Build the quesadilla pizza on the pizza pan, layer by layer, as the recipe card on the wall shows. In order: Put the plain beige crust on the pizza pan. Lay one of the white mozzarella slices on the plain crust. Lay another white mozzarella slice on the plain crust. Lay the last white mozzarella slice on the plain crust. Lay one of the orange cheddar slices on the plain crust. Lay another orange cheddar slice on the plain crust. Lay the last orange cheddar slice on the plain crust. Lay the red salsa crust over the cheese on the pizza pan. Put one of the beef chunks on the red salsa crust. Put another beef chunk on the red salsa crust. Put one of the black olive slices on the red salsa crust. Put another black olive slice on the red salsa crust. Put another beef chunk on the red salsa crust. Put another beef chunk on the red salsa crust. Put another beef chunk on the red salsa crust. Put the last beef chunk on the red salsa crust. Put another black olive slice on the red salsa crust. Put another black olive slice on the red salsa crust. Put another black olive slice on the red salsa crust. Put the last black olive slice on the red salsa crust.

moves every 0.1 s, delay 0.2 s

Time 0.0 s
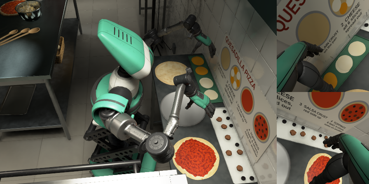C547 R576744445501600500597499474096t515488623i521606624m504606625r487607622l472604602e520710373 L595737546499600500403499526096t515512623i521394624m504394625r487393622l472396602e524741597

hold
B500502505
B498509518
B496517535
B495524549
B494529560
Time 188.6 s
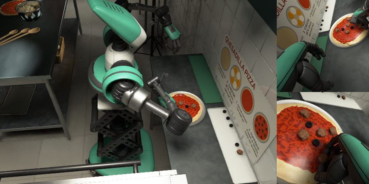C547 R545791485508599509576500435013t517525607i518563608m507543569r490541561l478540556e545730417 L548734558500600500434500576062t515492624i524415625m506414625r491460566l479461559e474706632

Rt500499499i500501499m500500501r500500501l501500501
R500498500t499496500i499507500m500500504r500500502l501499502
R501496500t499494500i499511499m500500505r500501503l501499503
R503486498t499495500i499510499r500500502
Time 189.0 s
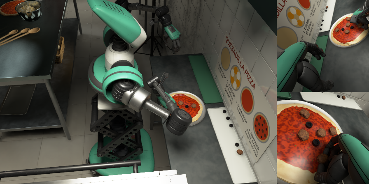C547 R545790485508599509576500435015t517524606i518565608m507543569r490541562l479540556e545730417 L549734558500600500434500576062t515492624i524415625m506414625r491460566l479461559e474706633

R507477493r500500502l500500502e499485490
R520479481501502498500i500502500e491478475
R534488470502504497500r500499501e481478462
R541495464503505498500e473481458
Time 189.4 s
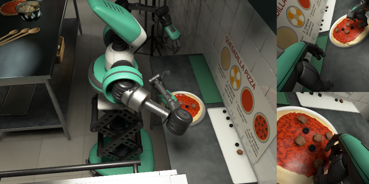C547 R548784483508599509576500435026t516519606i516576607m507543574r490541565l479539559e545727415 L549734558500600500434500576062t515492624i524415625m506414625r491460566l479461559e474706633

R542499462503505498500e470486462
R543500462502506497500e472489468
R542501463502506496500e474492474
R542501463502506496500e477493479
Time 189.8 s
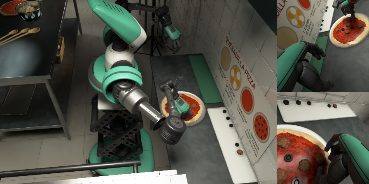C547 R565782468512599512571500430026t516518606i517576607m507543574r490540566l479539560e535719399 L549734558500600500434500576062t515492624i524415625m506414625r491460566l479461559e474706633

R543501463503505496500
R543501463503505497500
R542501462502506497500
R542501462502506497500
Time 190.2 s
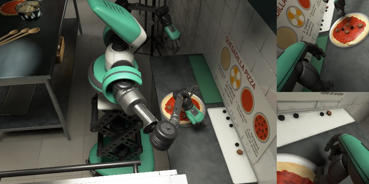C547 R583783452517597514565499424026t516518606i517576607m507543574r490540566l479539560e525715390 L548734558500600500434500576062t515492624i524415625m506414625r491460566l479461559e474706633

R542502463503505496500
R543501463503505496500e500497500
R543501463502506497500
R543501464502506497500
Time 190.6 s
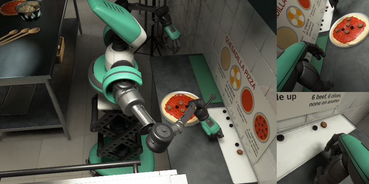C547 R601784436522596516559500419026t516518606i517576607m507543574r490540566l479539560e521715387 L549734558500600500434500576062t515492624i524415625m506414625r491460566l479461559e474706633

R542502464502506496500
R539503466502505496500
R535504470502504497500
R525509479501503498500
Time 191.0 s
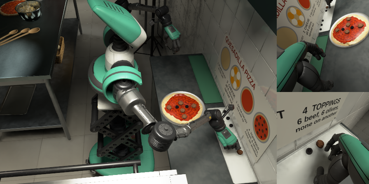C547 R620784419528595517552500415026t516518606i517576607m507543574r490540566l479539560e523715388 L549734558500600500434500576062t515492624i524415625m506414625r491460566l479461559e474706633

R515513489
R506510496
hold
hold
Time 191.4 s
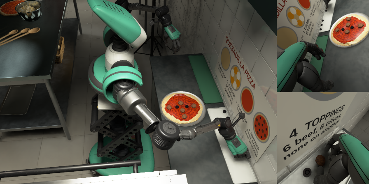C547 R629788411530594517550500413026t516518606i517576607m507543574r490540566l479539560e527717391 L549734558500600500434500576062t515492624i524415625m506414625r491460566l479461559e474706633

hold
hold
R501502501
R502504501
R502505501
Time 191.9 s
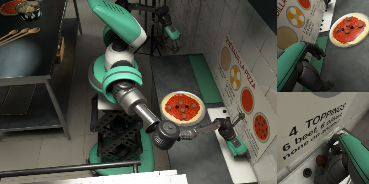C547 R629789411530594517550500413026t516518606i517576607m507543574r490540566l479539560e528717392 L548734558500600500434500576062t515492624i524415625m506414625r491460566l479461559e474706633

R502505500
R501505500
R500506500e502498502
R499506500
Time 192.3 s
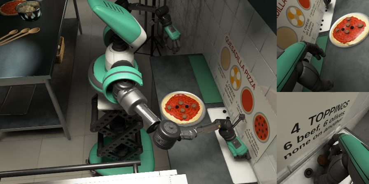C547 R630791412530594517550500413026t516518606i517576607m507543574r490540566l479539560e529718393 L549734558500600500434500576062t515492624i524415625m506414625r491460566l479461559e474706633

R500504500
R500505500
R500500500
Ri499500501
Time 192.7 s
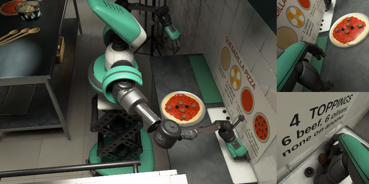C547 R630793412530594517550500413026t516518606i517575607m507543574r490540566l479539560e529718393 L548734558500600500434500576062t515492624i524415625m506414625r491460566l479461559e474706633

hold
hold
hold
hold
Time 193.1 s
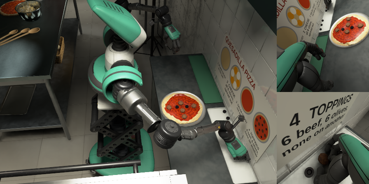C547 R630793412530594517550500413026t516518606i516575608m507543574r490540566l479539560e529718393 L548734558500600500434500576062t515492624i524415625m506414625r491460566l479461559e474706633

Rt500501500i500499500
Rt501506500i501493500
Rt501512500i501488500
Ri501488500
Ri502489500
Rt500503500i500499500
R500500501t500497499i501497498m500500499r500500499l500500499
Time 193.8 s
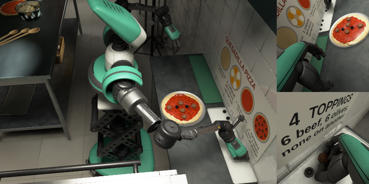C547 R630793412530594517550500413012t517527607i517566608m507543574r490540566l479539560e529718393 L549734558500600500434500576062t515492624i524415625m506414625r491460566l479461559e474706633

Rt500499499i500496498m500500497r500501498l500500498
Rr500500497l500500497
Rm500500497
Rm500500498r500501498l500501498
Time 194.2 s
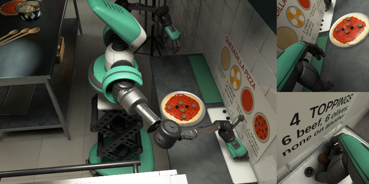C547 R630793412530594517550500413014t517525607i518564608m507543573r490540565l479539559e529718393 L548734558500600500434500576062t515492624i524415625m506414625r491460566l479461559e474706633

Ri500496499m500500498
Ri501496499r499501498
Rt500502499
R499491501
R497479503
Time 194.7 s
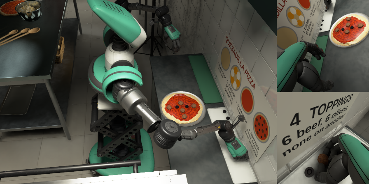C547 R630793412530594517550500413013t517525607i518563608m507543569r490541562l478540556e529718393 L548734558500600500434500576062t515492624i524415625m506414625r491460566l479461559e474706633

R489474514500496500500i500496499
R479478529500489500500
R472487538500484500500
R469495543500481500500t500502499
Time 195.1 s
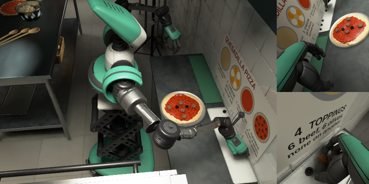C547 R628786414530594518551500414012t517526607i518563608m507543569r490541561l478540556e527716391 L549734558500600500434500576062t515492624i524415625m506414625r491460566l479461559e474706633

R468500544500480500500e488496492
R468500544500479500500
R469500544500479500500i501495498
R468501545500479501500
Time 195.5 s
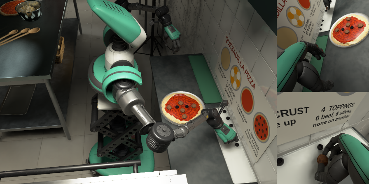C547 R615783432525594524571499430011t517527606i518563609m507543569r490541561l478540556e521714387 L548734558500600500434500576062t515492624i524415625m506414625r491460566l479461559e474706633

R468500545500480501500
R469500544501480500500
R469500544501480500500
R468500545500480500500e506498503
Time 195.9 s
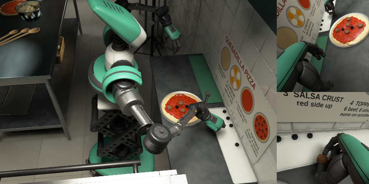C547 R601783451516594530589500454011t517527606i518562609m507543569r490541561l478540556e518714385 L548734558500600500434500576062t515492624i524415625m506414625r491460566l479461559e474706633

R468500545500480500500
R469500545500479500500
R469500544500479501500
R469500544500480501500
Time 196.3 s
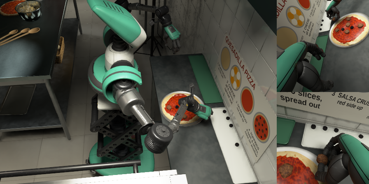C547 R588783470507594533598499482011t517527606i518562609m507543569r490541561l478540556e520715387 L548734558500600500434500576062t515492624i524415625m506414625r491460566l479461559e474706633

R469500545501480500500
R469500545501480500500e520502516
R471504541500482500500e522502519
R474510536500486500500e521505520
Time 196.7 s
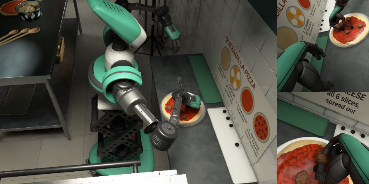C547 R574783490496594534599500512011t517527606i518562609m507543569r490541561l478540556e527717391 L548734558500600500434500576062t515492624i524415625m506414625r491460566l479461559e474706633

R482515525500491500500e514511516
R492518512e507512510
R497514503
R499506500
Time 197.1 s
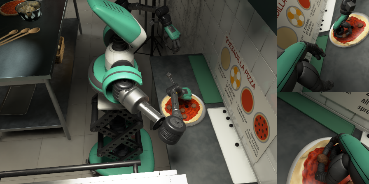C547 R564787505489594532594500533011t517527606i518562609m507543569r490541561l478540556e535719399 L549734558500600500434500576062t515492624i524415625m506414625r491460566l479461559e474706633

R500500500501500500500
hold
hold
hold
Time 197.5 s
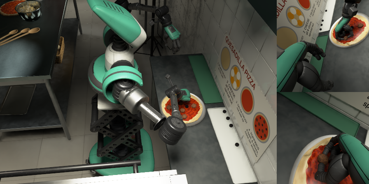C547 R563790506489594532594500533011t517527606i518562609m507543569r490541561l478540556e536721400 L549734558500600500434500576062t515492624i524415625m506414625r491460566l479461559e474706633

hold
hold
R501500499
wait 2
R500499500
R500498500t500501499i500498498r500500501
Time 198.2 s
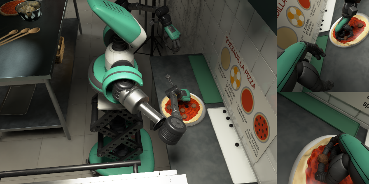C547 R563791505489594533594500533011t517527606i518562609m507543569r490541561l478540556e535721400 L548734558500600500434500576062t515492624i524415625m506414625r491460566l479461559e474706633

R500498500t500497500i500504499m500500503r500500502l500500502
R500496500t499494500i499509499m500500505r500501503l501499503
R502487498i499510499r500500502
R506478493500501500500t499496500r500500502l501499502
R515479480500508500500
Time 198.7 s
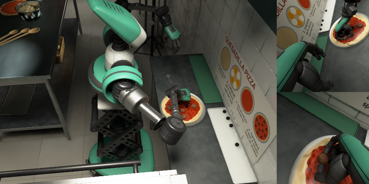C547 R563790505489594533594500533016t517524606i517566608m507543572r490541563l478540557e535721400 L549734558500600500434500576062t515492624i524415625m506414625r491460566l479461559e474706633

R525486466500516500500r500500501l500500501
R530495459500521500500r500499501e482493483
R532500457500522500500i500499500
R533501457500523500500
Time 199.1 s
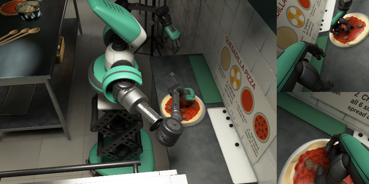C547 R570782497493594534598500522023t516520606i517574607m507543574r490541565l479539559e530717394 L549734558500600500434500576062t515492624i524415625m506414625r491460566l479461559e474706633

R533502458500523501500
R533502458499523501500
R533501458499523500500
R533502458500524500500e498497498
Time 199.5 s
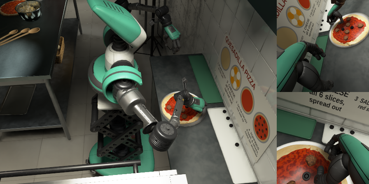C547 R584782479504594535599500489023t516520606i517573607m507543574r490540566l479539560e524716389 L548734558500600500434500576062t515492624i524415625m506414625r491460566l479461559e474706633

R533502458500524500500
R533501458499523500500
R533501458499523500500
R533501459500523500500
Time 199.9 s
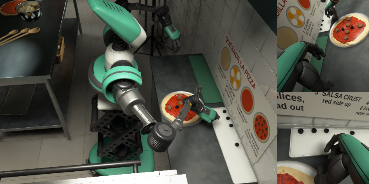C547 R598783461515594531590501456023t516520606i517573607m507543574r490540566l479539560e523715388 L548734558500600500434500576062t515492624i524415625m506414625r491460566l479461559e474706633

R533502459500523500500
R533502459500523500500e512500509
R532501460500523500500e516498512
R531501462499522500500
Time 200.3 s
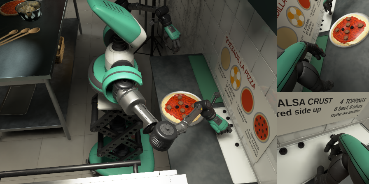C547 R613784443524594524570501429023t516520606i517573607m507543574r490540566l479539560e525716390 L548734558500600500434500576062t515492624i524415625m506414625r491460566l479461559e474706633

R527504466499519500500
R519509476499511500500
R511512486500504499500
R504509495
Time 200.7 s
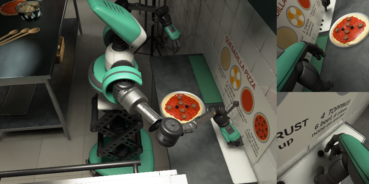C547 R626785426530594516545501410023t516520606i517573607m507543574r490540566l479539560e532716395 L549734558500600500434500576062t515492624i524415625m506414625r491460566l479461559e474706633

hold
hold
R500499500
Rt500503500i500498500
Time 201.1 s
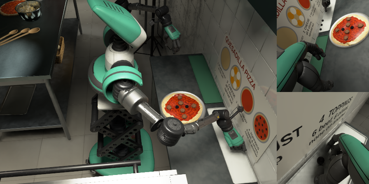C547 R628789422531594515541500409023t516520606i517573607m507543574r490540566l479539560e533718397 L549734558500600500434500576062t515492624i524415625m506414625r491460566l479461559e474706633

R501502500
R502504500t501509498i501492498m500500498r500500498l500500498
R502505500t500501500i500499500m500500501r500500501l501500500
R501505501t501506498i501493498m500500499r500500499l500500499
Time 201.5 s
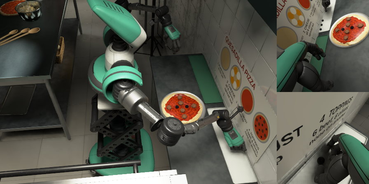C547 R629789422531594515541500409019t516523606i517571607m507543574r490540566l479539560e533718397 L549734558500600500434500576062t515492624i524415625m506414625r491460566l479461559e474706633

R500505501t500498501i499502501m500500501r500500501l500500501
R500505500
R500505500r500500501
R500505500
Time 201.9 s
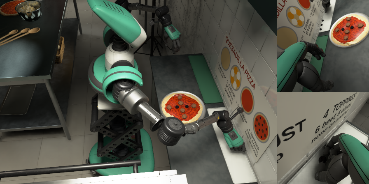C547 R629791423531594515542500409013t517527606i517567607m507543573r490540565l478539559e534719398 L549734558500600500434500576062t515492624i524415625m506414625r491460566l479461559e474706633

R500505500
R500505500
R500499500i500501501
hold
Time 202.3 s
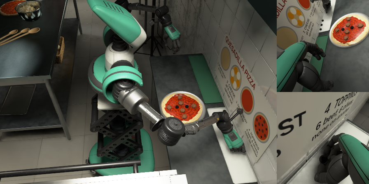C547 R629793422532594515541500409017t517524606i517569607m507543574r490540566l478539560e534720398 L548734558500600500434500576062t515492624i524415625m506414625r491460566l479461559e474706633

R500500500
hold
hold
R500500500
Rt500504500i500496500
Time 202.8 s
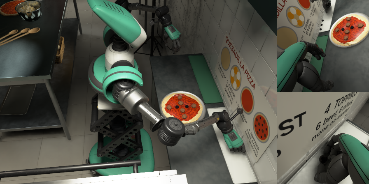C547 R629793422532594514541500409017t517524606i517570608m507543574r490540566l478539560e534720398 L549734558500600500434500576062t515492624i524415625m506414625r491460566l479461559e474706633

Rt500505500i500495500
Rt501504500
Ri501496500
hold
Rt500502500i500498500
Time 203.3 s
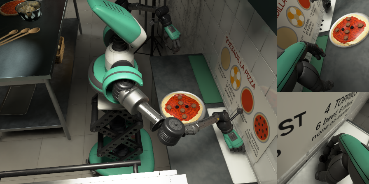C547 R629793422531594515542500409011t517528606i517566608m507543574r490540566l478539560e534720398 L549734558500600500434500576062t515492624i524415625m506414625r491460566l479461559e474706633

Rt500499500
Rt500500499i500498499m500500498r500500498l501500499
Rm500500497l501501498
Rr500500497
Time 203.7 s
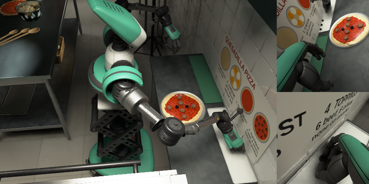C547 R629793422531594515542500409009t518530606i518563608m507543574r490540566l478539560e534720398 L549734558500600500434500576062t515492624i524415625m506414625r491460566l479461559e474706633

Rt500501500m500500498r500501498l500500498
Ri500499500
Rl500500499
R499495500i500498500r500500499
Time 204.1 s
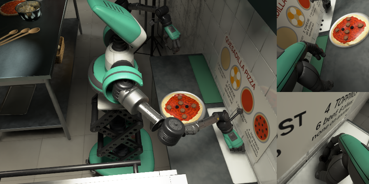C547 R629793422531594515542500409008t518529606i518562607m507543571r490540563l479540557e534720398 L549734558500600500434500576062t515492624i524415625m506414625r491460566l479461559e474706633

R498485501t500501500
R493477507499499500500
R483477518499498501500
R473483527500496501500i500498500
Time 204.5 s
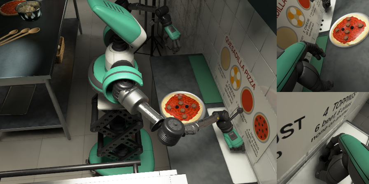C547 R629790423531594515542500409007t518530606i518561607m507543570r490541562l479540556e533719397 L549734558500600500434500576062t515492624i524415625m506414625r491460566l479461559e474706633

R467491533500495500500
R464497535500495500500i500499500r500500501e495497495
R464500537500494501500m500500501l500500501
R464501537500494501500
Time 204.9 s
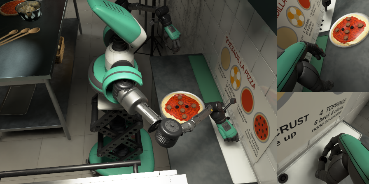C547 R619783433531594515546500411007t518530606i518561608m507543570r490541562l479540556e530717394 L548734558500600500434500576062t515492624i524415625m506414625r491460566l479461559e474706633

R464501537500494501500m500500502r500500501
R464501537500494501500r500500501l501500501
R464501537500494500500r500500501e507502507
R464501537500494500500
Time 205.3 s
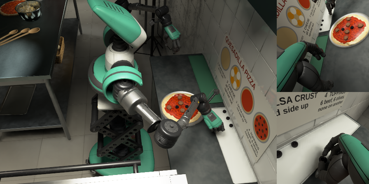C547 R604783449529594518553500415007t518530606i518561608m507543571r490541563l478540557e530717393 L549734558500600500434500576062t515492624i524415625m506414625r491460566l479461559e474706633

R464501536500494501500r500500501
R466503534500495501500
R471509530500496501500m499500501
R478515523500497501500e512509515
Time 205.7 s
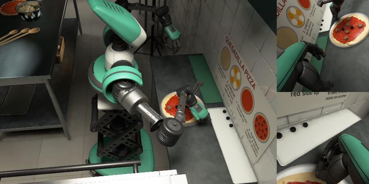C547 R589783464528594520560500420007t518530606i518561608m507543572r490541564l479540558e533719397 L548734558500600500434500576062t515492624i524415625m506414625r491460566l479461559e474706633

R488518512
R495516504500499500500
R499509501l500500501
hold
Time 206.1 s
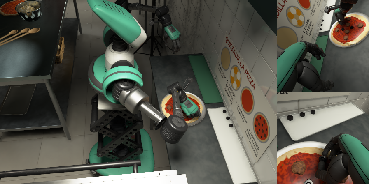C547 R579788474526594521563500423007t518530606i518561608m506543573r490541565l479540558e538723403 L548734558500600500434500576062t515492624i524415625m506414625r491460566l479461559e474706633

hold
hold
R500499500
Rt500498500i500502500m500500501r500500501
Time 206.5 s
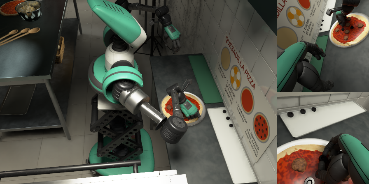C547 R579791475526594522564500423007t518530606i518561608m506543573r490541565l479540559e538724403 L548734558500600500434500576062t515492624i524415625m506414625r491460566l479461559e474706633

R500499500t499495501i499506500l500499501
R500497499t499494500i499508499
R502487499i499506500
R507479497500501500500
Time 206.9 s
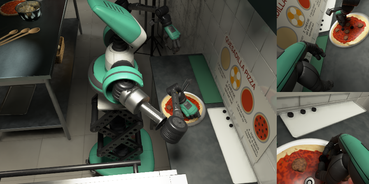C547 R579790475526594522564500423010t517528606i518564608m506543573r490541565l479539559e538724403 L549734558500600500434500576062t515492624i524415625m506414625r491460566l479461559e474706633

R521480491501504498500
R535486485502508497500e499491497
R543494482502512496500e503494502
R546499481502513496500e505498505
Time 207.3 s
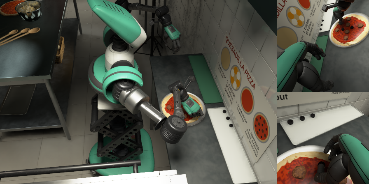C547 R583784473528594521562500422017t517524606i517570608m506543574r490541566l479539560e537722401 L548734558500600500434500576062t515492624i524415625m506414625r491460566l479461559e474706633

R547502480503513495500e505502507
R547502480503513495500e506502508
R546502480502513495500e508503511
R545502481502513495500e510504514
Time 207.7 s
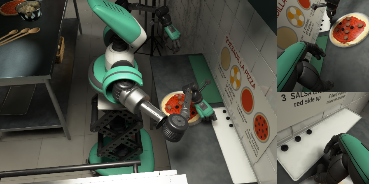C547 R602783464536591519547499412017t517524606i517570608m506543574r490541566l479539560e538720403 L549734558500600500434500576062t515492624i524415625m506414625r491460566l479461559e474706633

R542503483502512495500e510504515
R537505485502510495500e509505515
R525509489
R514512494
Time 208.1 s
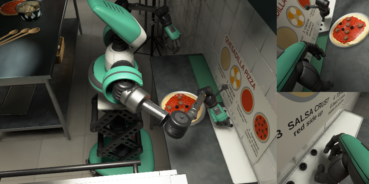C547 R622784456545588514530500405017t517524606i517570608m506543574r490541566l479539560e542722409 L549734558500600500434500576062t515492624i524415625m506414625r491460566l479461559e474706633

R505509498
R501503500
hold
hold
